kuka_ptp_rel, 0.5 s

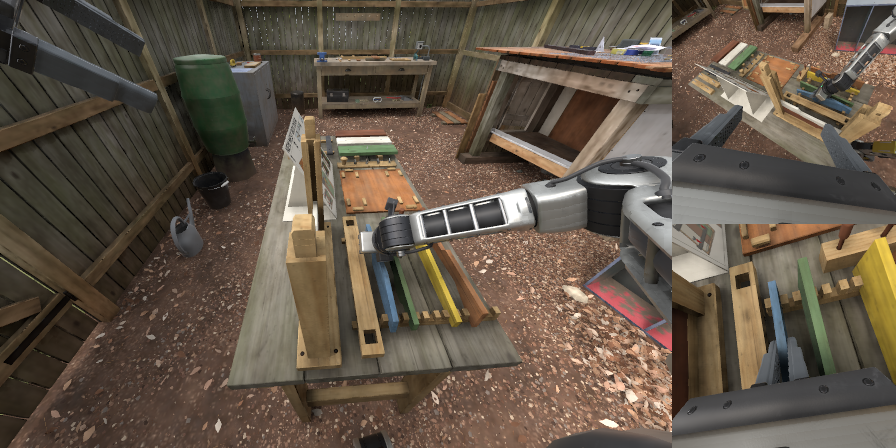R joints 85 44 -115 106 -143 59 94, 518 -207 56, 58 -8 -81, -13 -99 0, 12. L joints 79 38 -24 103 -89 98 -21, 460 141 484, 43 -66 -61, -90 -28 -33, 110. Torso joints 396. Base. Head -11 41. Camera 122 -17 516, 74 -15 -66, -20 -98 0

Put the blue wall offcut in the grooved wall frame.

R: PTP_REL {A1 8.42, A2 2.81, A3 2.53, A4 5.74, A5 9.19, A6 4.99, A7 -5.14}
R: GRIP(0.1)
L: PTP_REL {A1 -0.59, A2 0.22, A3 0.11, A4 0.45, A5 -0.06, A6 -0.26, A7 -0.06}
SET_torso({t1 2.9})
